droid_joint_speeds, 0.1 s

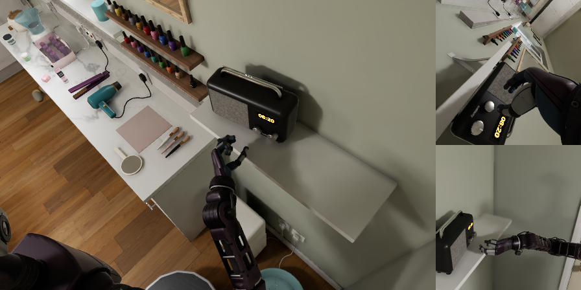R joints 29 52 -17 131 27 -42 -51, 545 -196 55, 97 -25 1, 25 97 4, 33, tips 12 17 104, 20 62 106, 5 63 105, -9 34 55, -18 33 50. Torso joints 880. Camera 193 -436 711, 42 37 -83, 48 -86 -14

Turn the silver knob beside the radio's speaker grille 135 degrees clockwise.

[0.57, 0.43, -0.55, -0.33, 0.72, 0.19, -0.61, 0.59, 0.000, 0.000, 0.000, 0.000, 0.000, 0.000, 0.000, 0.000, 0.000, 0.000, 0.000, 0.000, 0.000, 0.000, 0.000, 0.000]
